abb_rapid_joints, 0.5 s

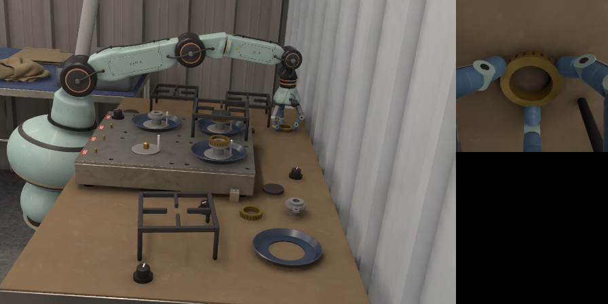R joints -8 58 30 -2 79 -152, 673 102 15, 4 0 -100, -94 33 -3, 51, tips 0 -35 146, 29 16 146, -29 17 146. Torso joints 181. Base. Camera 450 -1790 659, 1 93 -37, 100 2 7
MoveAbsJ [-8.5,57.7,30.1,-1.7,79.4,-152.3], vmax, fine, tool0;
g_MoveTo 51.2;
Set_thumb [0.0,-34.7,145.7];
Set_index [28.7,16.4,146.2];
Set_middle [-28.6,16.6,146.1];
Set_torso [181.3];
Set_base [0.0,0.0,0.0];

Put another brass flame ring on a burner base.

MoveAbsJ [-8.3,52.2,31.2,-1.1,82.5,-152.7], vmax, fine, tool0;
g_MoveTo 36.2;
Set_thumb [0.0,-23.3,142.2];
Set_index [11.8,7.1,139.8];
Set_middle [-12.0,6.6,139.5];
Set_base [0.0,-0.2,0.0];
